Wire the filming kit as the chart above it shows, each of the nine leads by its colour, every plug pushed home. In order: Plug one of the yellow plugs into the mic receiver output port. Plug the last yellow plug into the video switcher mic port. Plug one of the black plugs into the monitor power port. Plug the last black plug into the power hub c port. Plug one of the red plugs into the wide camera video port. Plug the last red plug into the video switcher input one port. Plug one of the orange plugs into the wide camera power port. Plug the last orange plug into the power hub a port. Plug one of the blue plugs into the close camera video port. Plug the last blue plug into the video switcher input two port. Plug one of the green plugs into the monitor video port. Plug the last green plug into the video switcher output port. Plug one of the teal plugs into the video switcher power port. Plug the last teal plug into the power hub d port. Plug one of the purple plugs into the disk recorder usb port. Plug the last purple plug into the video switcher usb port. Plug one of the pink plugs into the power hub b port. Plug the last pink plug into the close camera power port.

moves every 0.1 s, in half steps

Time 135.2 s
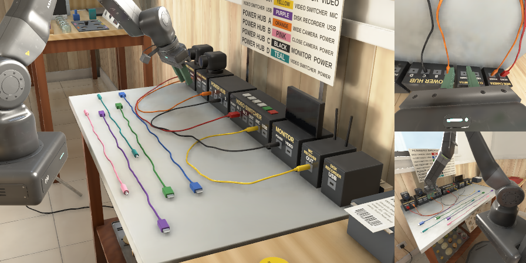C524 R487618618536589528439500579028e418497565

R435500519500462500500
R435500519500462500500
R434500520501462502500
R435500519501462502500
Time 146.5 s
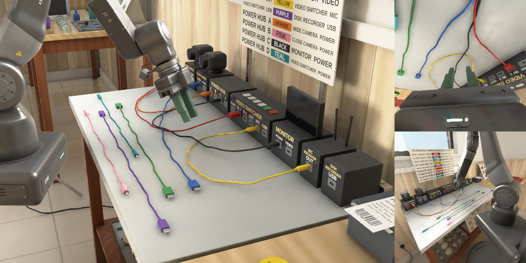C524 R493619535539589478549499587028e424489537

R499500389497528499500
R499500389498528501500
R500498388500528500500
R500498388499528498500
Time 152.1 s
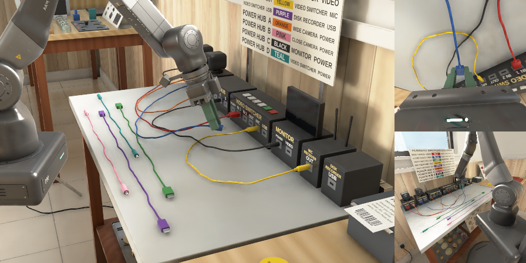C524 R510620531536593493519500598019e433493532

R517496564499464494500
R517496564501464493500
R517496564502464492500
R517498561501464490500
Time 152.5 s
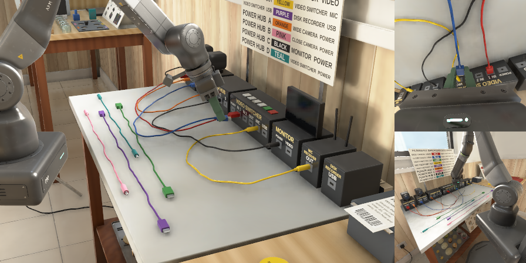C524 R514620545542591504491500600019e433494537

R520504557501464493500
R526516547502468495500
R530524538503472496500
R527526524501478497500
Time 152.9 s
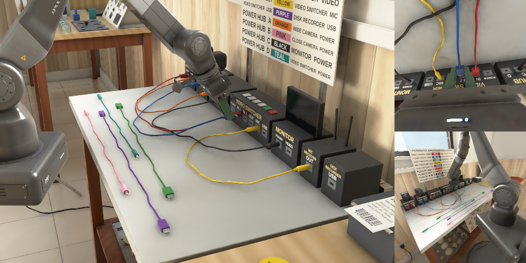C524 R520624555543589514468500595019e438498541

R520520512500484500500
R511510503500492500500
hold
hold
hold
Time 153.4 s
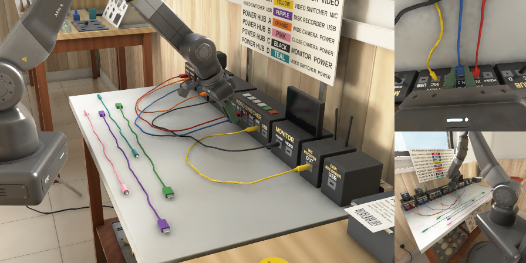C524 R522626556542589516464500593019e441501541

hold
hold
R496500497
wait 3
R506498503
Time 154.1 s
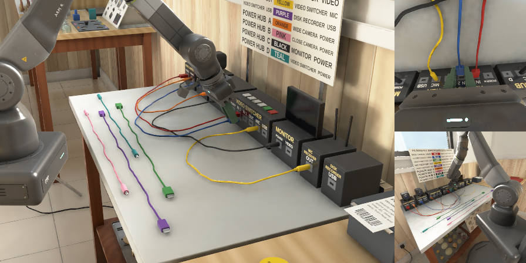C524 R522627556542589516464500593019e441501541

R513498507
R513498507
R513498507
R515498506
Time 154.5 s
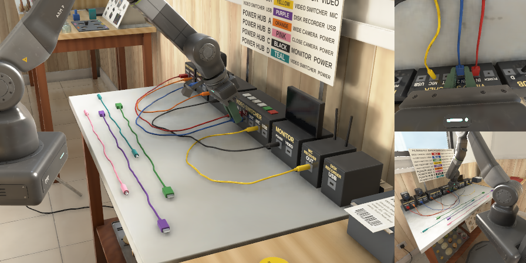C524 R525627558542589516464500593019e443502542

R516496505
R519498506
R520498507
R517498507
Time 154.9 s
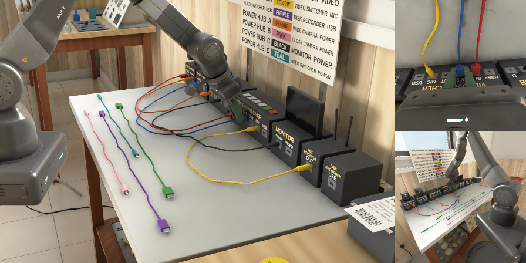C524 R527627558541590516463500593019e444503542

hold
R505498502
R499498498
R496498497
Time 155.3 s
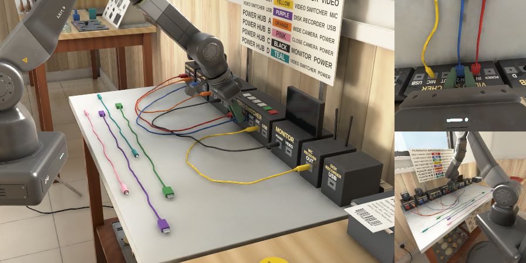C524 R527627558542589516463500593019e444503542

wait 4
R496496497
hold
hold
R496496497500500500510
R496496497500500500509
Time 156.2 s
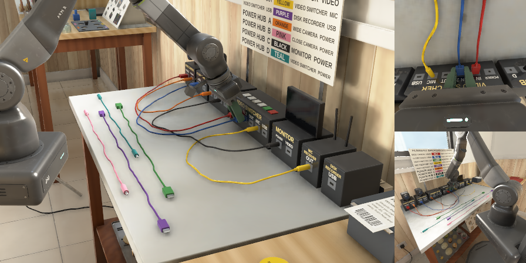C524 R527627558542589517463500593019e444503542

hold
hold
R496492497
R491478496
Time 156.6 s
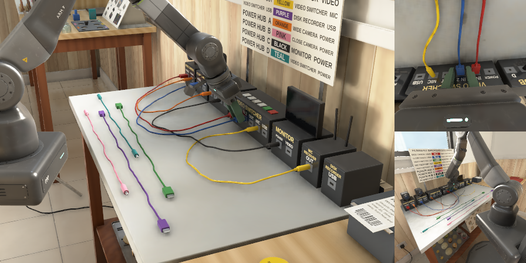C524 R526626558542589516463500593028e443502542

R479464486500504500500
R467456473501510502500
R462464455499518503500
R462482439498526505500
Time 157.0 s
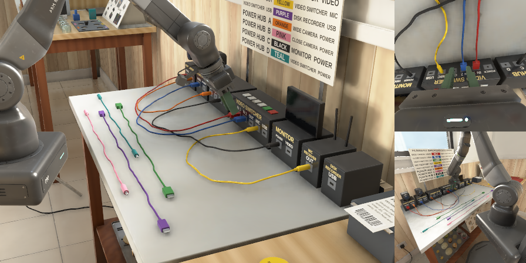C524 R520618552542590513471500596028e435496538

R462496430499532507500
R461500428499536507500
R459500429498536505500
R461500428498536505500
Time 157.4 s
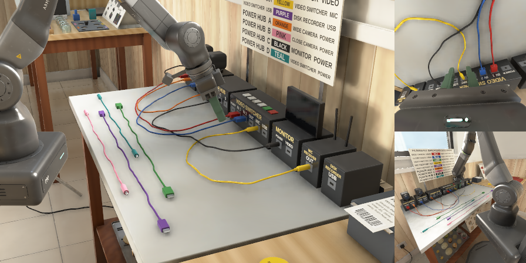C524 R512618537539592502496499600028e432492533

R461500428498536505500
R458500427500536504500
R458500427502534504500
R459500429501534502500
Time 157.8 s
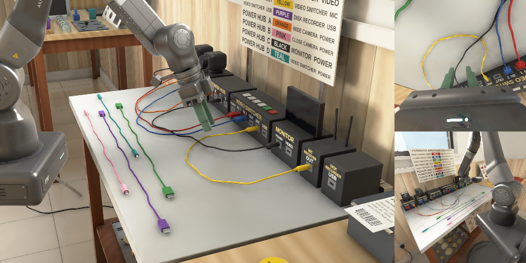C524 R503618521535593492523499597028e429490528

R459500429498536501500
R458500427498536501500
R458500427499536498500
R459500429498536496500
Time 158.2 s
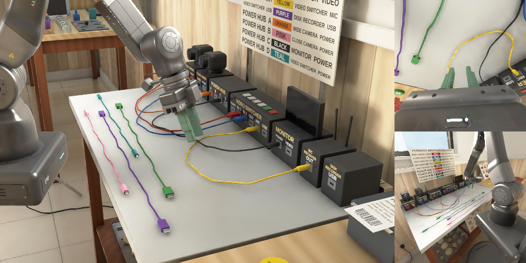C524 R495619505532593483549500587028e426488522

R459500429495534496500
R459500429494534494500
R458498432494536494500
R459498433494536494500
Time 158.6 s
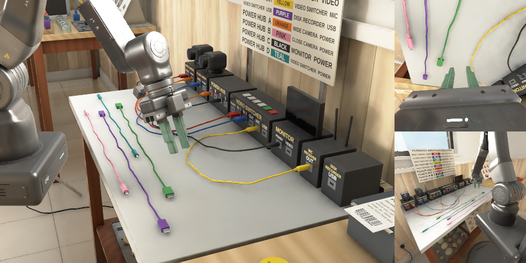C524 R486619489529591471570500571028e424487515

R463504440495536496500
R471514452495536496500
R479524466496534497500
R487528480497534499500
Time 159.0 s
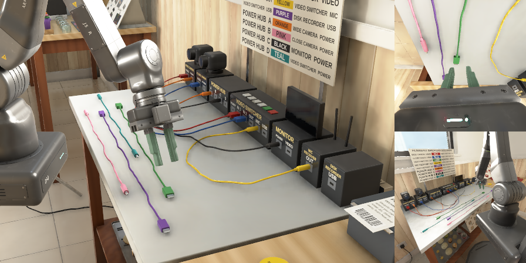C524 R479622478523589462587499550028e427488510

R492528490498528501500
R495520498498520501500
R496512500500512500500
hold
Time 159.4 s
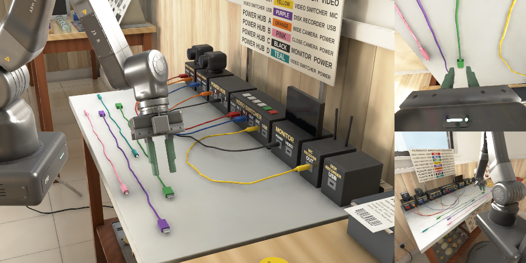C524 R478627477516589458594500535028e433492511

hold
hold
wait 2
R501500502
hold
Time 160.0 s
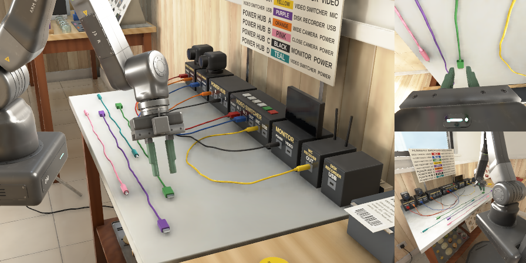C524 R479627477516589458594500535028e434492511

hold
R498498501
hold
R500500500
R502508495
R504518486500502500500
R505528484500504500500
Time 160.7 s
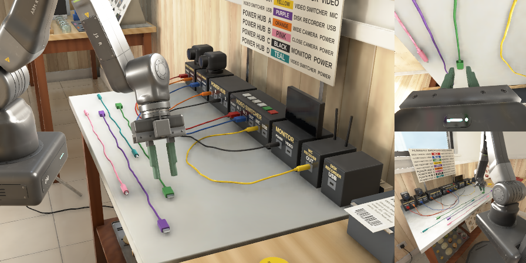C524 R479629476515589458594500534028e436493509

R503532485499504498500
R501528490
R500520496
R500510500500500500500
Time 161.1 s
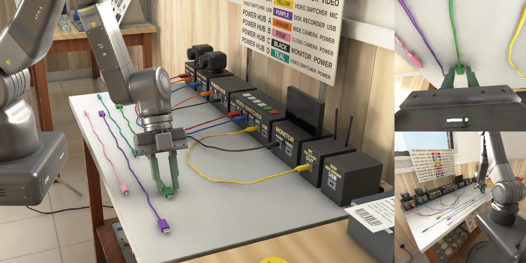C524 R480635473515589457595500533028e442498505

R498502501
hold
hold
R498498501500500500472
hold
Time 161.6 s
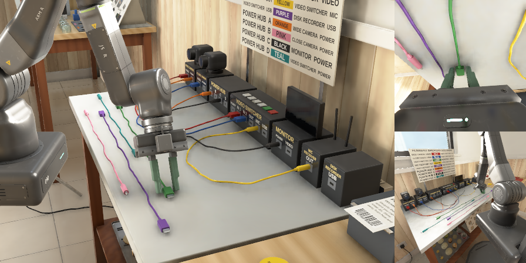C524 R480636473515589457595500533028e442498505

hold
hold
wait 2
R500496500
R503482501500496500500
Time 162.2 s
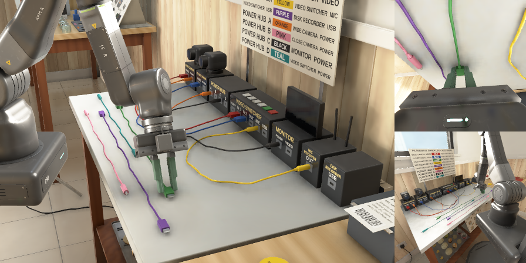C524 R480635473515589457595500533019e442498506

R509466504500490500500
R519446510502480499500
R531436515503472501500
R539452517504466503500
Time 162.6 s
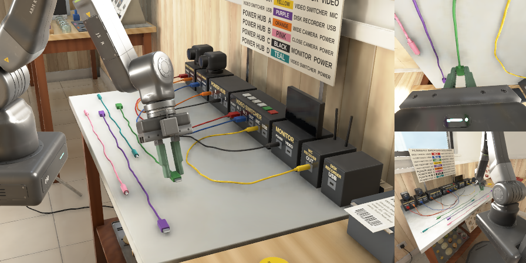C524 R485625475521590461589499546019e433492509

R547474520505464504500
R550488521505464504500
R551494522505464504500
R551498522505462504500
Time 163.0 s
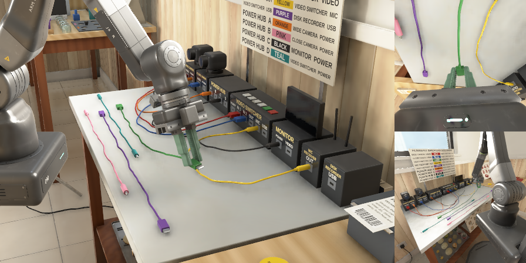C524 R496621480527592471573500568019e433491511

R551498522505462504500
R548496522502462504500
R549496523502462504500
R549498523501462502500
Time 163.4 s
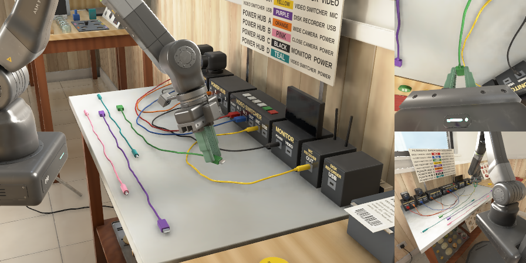C524 R507621485531593482551500586019e436493513

R549498523501462502500
R549496523500462500500
R549496523499462498500
R548494522499462494500
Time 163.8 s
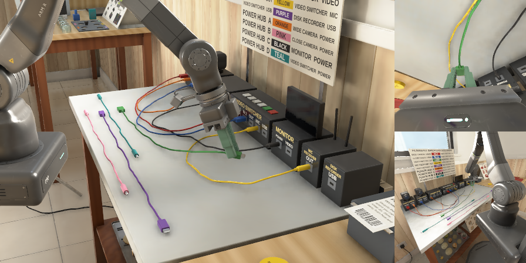C524 R519621490535593491524500597019e441496513

R546494522501464493500
R546496522501464493500
R549496523500462491500
R549500523500462491500
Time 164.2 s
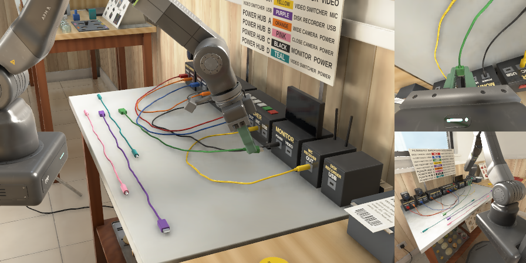C524 R530620495541591502496500600019e444499513

R546504522501464493500
R546514522501466493500
R543524520500470496500
R534526516501478497500
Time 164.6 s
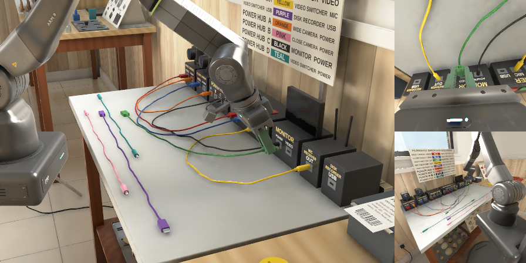C524 R540624500543589513471500596019e452505512

R522520511502484499500
R510510506
hold
hold
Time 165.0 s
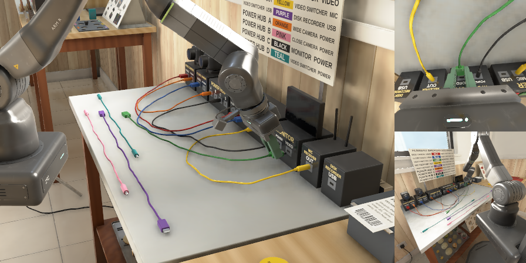C524 R543627502542589517464500593019e455509511

hold
R505498504
R511498508
R514498508
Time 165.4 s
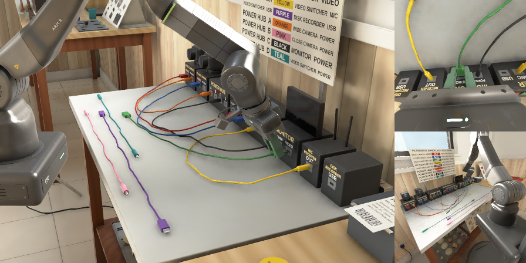C524 R545627503542589517464500593019e456509511

R515498506
R513498507
R515498507499500498500
R520498507
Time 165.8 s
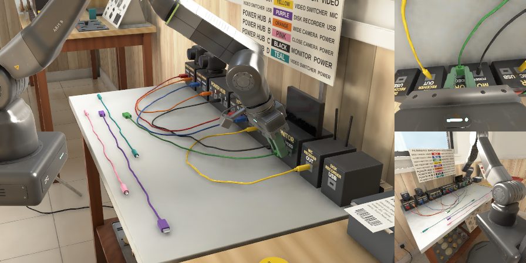C524 R547627504541590516464500593019e457511512

R520498507
R515498506
hold
R505498502
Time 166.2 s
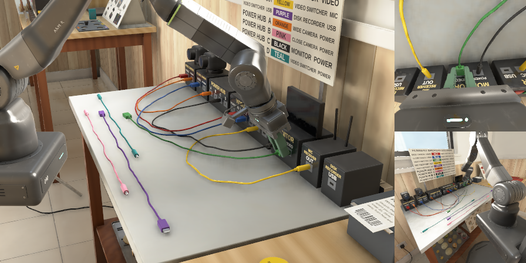C524 R548627504541590516464500593019e458511513

R500498500
R497498499
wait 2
R498498501500500500510
R498498501500500500509
hold
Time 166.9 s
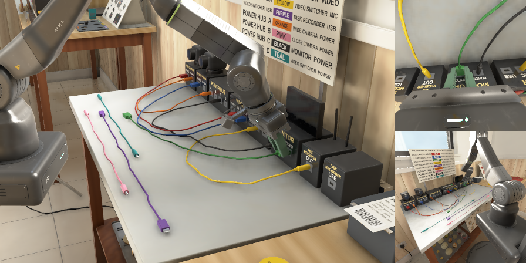C524 R548627504542589516464500593019e457511512

hold
hold
hold
hold
hold
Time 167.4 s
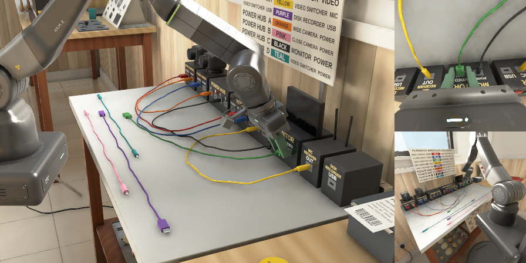C524 R548627504542589516464500593028e457511512

R495490498
R489478497
R475464500500496500500
R460456510500490500500
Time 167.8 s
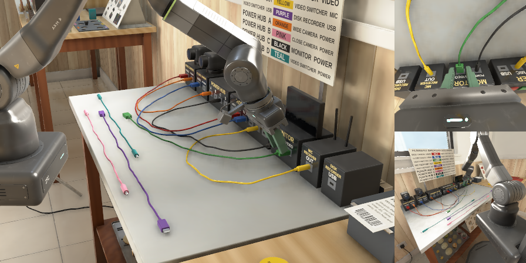C524 R545623504542589517463500593028e454507512

R445462528500482500500
R432482551500472500500
R427496563500466500500
R425500568500464500500
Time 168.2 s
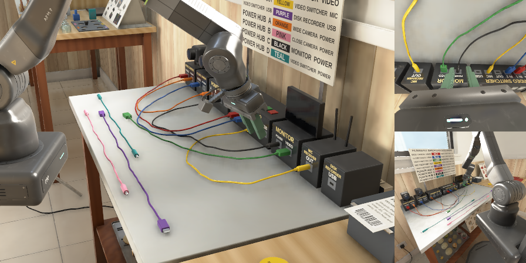C524 R531618513539589524446501584028e445499514

R424500569501464502500
R425500568501464502500
R425500568500464500500
R425498566500464500500
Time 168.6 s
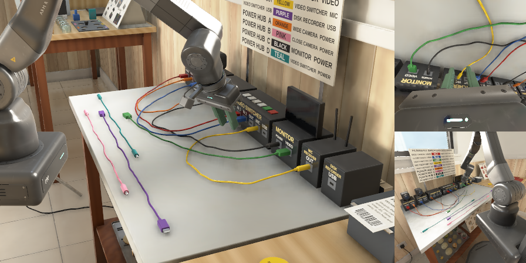C524 R515618528531589534425501566028e438494519

R423498567501464502500
R425500566501464502500
R425502566500464500500
R424500565500464500500
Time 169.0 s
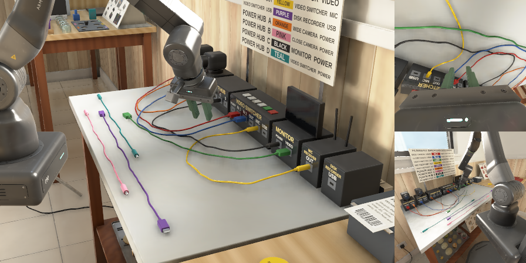C524 R499618543520589540410501543028e431490524

R422498565501464502500
R424498565501464502500
R424500565500464500500
R424500565500464500500
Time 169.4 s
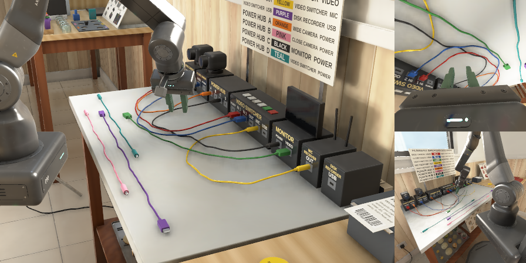C524 R482619557508589544401501517028e425488529

R424500565501464502500
R424500565501464502500
R424500565502464499500
R425498564502464499500
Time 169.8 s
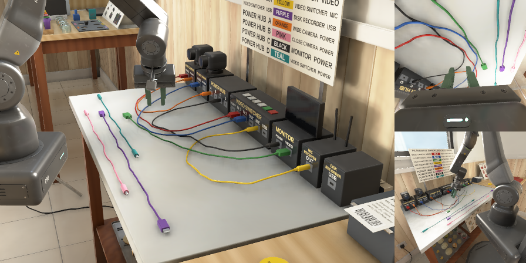C524 R465619572496589545401501489028e419486536

R426500561501464502500
R428500560501464502500
R438502550501464502500
R456506533500464500500
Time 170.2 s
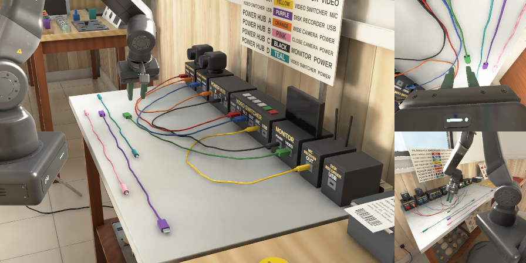C524 R449619585483589542407500462028e415486542

R476508518500466500500
R486508508501466502500
R492508502501472502500
R496508500500480500500
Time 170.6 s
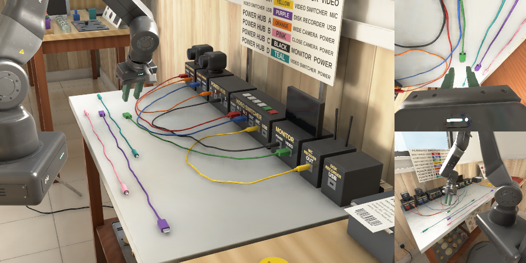C524 R446621587473589536419499441028e417489547

R499502498502488499500
R499500498
hold
hold
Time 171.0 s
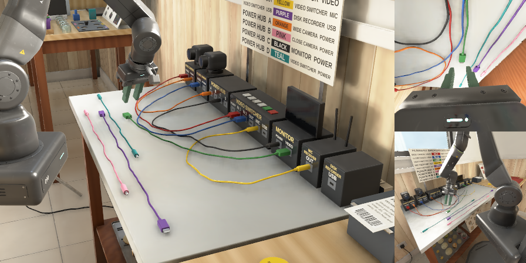C524 R446622587471589535423500437028e418489548

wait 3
R498498496
hold
hold
R499500498
hold
R499500498
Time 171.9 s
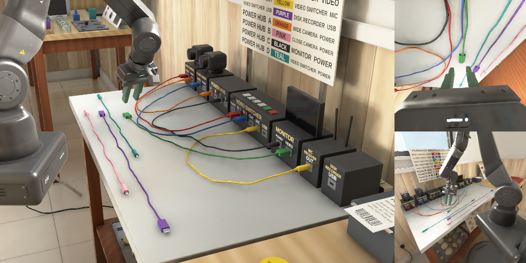C524 R446622587471589535423500437028e418489548

R496506497500504500500
R495516498500510500500
R489532501500516500500
R486542503500520500500
